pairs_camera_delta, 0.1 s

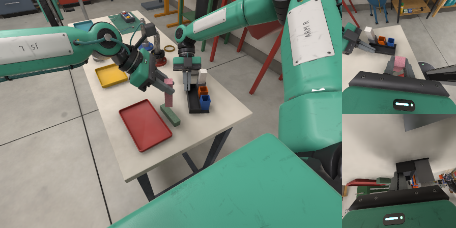R 67 -109 672, 3 99 10, 100 -3 3, 2. L -4 -82 488, 73 40 56, 4 78 -62, 25. Camera 484, 0 -62 -78

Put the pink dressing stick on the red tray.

R: position x=+0 y=+0 z=+0 rotation rx=+0.1 ry=+0.1 rz=+0.0 grip=-2 | L: position x=-46 y=+22 z=+1 rotation rx=-0.5 ry=+0.0 rz=+0.0 grip=-25
